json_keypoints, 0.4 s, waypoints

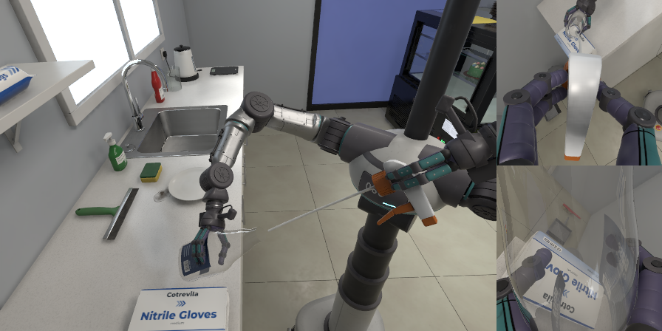R 493 -173 221, 64 57 -52, 72 -20 66, 40, tips 0 -26 95, 8 24 97, -8 25 97. L 332 66 460, 38 -67 -63, -91 -14 -40, 17, tips 0 15 97, 8 -14 97, -8 -14 97. Camera 667 133 698, -56 -58 -59, -70 71 -5
{"right": {"points": [416.6, -241.4, 283.7, 471.2, -167.2, 201.3, 514.5, -179.2, 240.8], "thumb": [0.0, -26.4, 95.4], "index": [7.6, 24.3, 96.6], "middle": [-7.6, 25.2, 96.7]}, "left": {"points": [285.7, 146.6, 536.4, 314.9, 63.5, 452.8, 348.5, 68.6, 467.8], "thumb": [0.0, 14.7, 96.5], "index": [7.6, -13.8, 97.4], "middle": [-7.6, -13.8, 97.4]}}

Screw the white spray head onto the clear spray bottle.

{"right": {"points": [416.9, -241.4, 284.4, 476.2, -168.9, 206.0, 509.2, -177.7, 236.1], "thumb": [0.0, 7.8, 79.2], "index": [7.6, -6.7, 84.6], "middle": [-7.6, -5.8, 84.7]}, "left": {"points": [290.7, 137.9, 527.1, 327.8, 54.9, 447.9, 348.4, 58.3, 457.2], "thumb": [0.0, -16.1, 75.6], "index": [7.6, 11.2, 83.6], "middle": [-7.6, 11.2, 83.6]}}
